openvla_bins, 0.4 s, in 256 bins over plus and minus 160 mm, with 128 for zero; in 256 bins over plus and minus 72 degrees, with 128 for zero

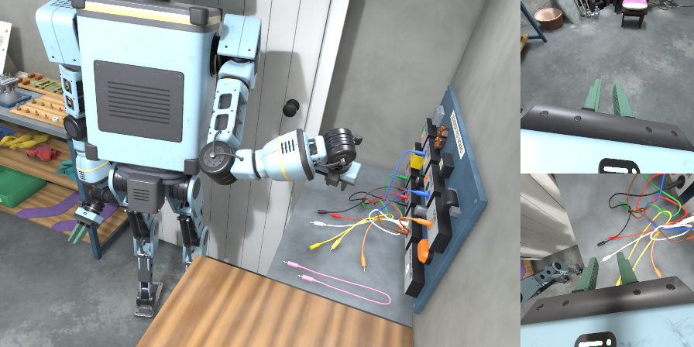R 221 30 1053, 14 45 88, 89 34 -32, 34. L -720 259 1402, -39 86 -33, -86 -21 47, 22. Base. Camera 1598, 11 -81 -58

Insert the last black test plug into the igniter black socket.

108 145 191 133 85 99 80 128 128 128 128 128 128 51 128 128 128
